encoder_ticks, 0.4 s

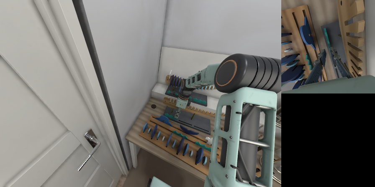R joints -9 40 7 94 -7 47 -70, 546 131 87, 0 0 -100, 100 -1 0, 19. Torso joints 352. Base. Camera -4 173 698, 69 34 -64, 44 -90 0
1946,2501,2133,3115,1973,2583,1250,19,352,0,0,2048

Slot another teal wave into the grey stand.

1977,2349,2139,3281,1989,2568,1253,19,352,0,0,2048
